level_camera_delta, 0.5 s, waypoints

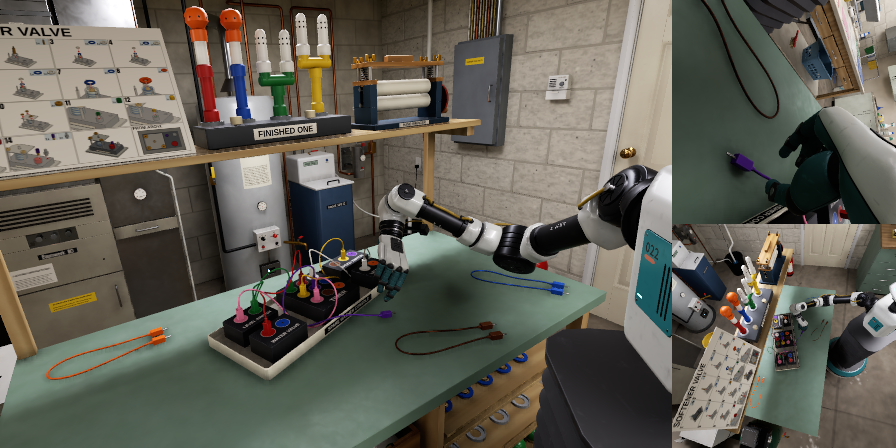R 94 475 841, -42 90 -11, 25 0 -97, 16, tips 15 25 124, 15 69 125, 6 43 74, -10 41 66, -21 39 59. Base. Camera 547, -2 32 95, 100 6 0

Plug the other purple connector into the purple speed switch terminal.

R502557497500486499499t500499500i500499500m500500500r500500500l501500500 B500500500
